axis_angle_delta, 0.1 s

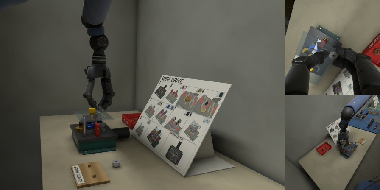R 614 -60 134, 0 0 -100, 92 40 -1, 19, tips 0 -22 176, 15 18 177, -15 20 178. Camera 340 -1029 323, 44 89 -14, 90 -44 3

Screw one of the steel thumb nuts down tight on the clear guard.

position: 0.0 -0.1 0.1; rotation: 0.00 0.00 1.00 19.0; gripper: 1.9; thumb: 0.0 0.0 0.0; index: 0.0 0.1 0.0; middle: 0.0 0.0 0.0
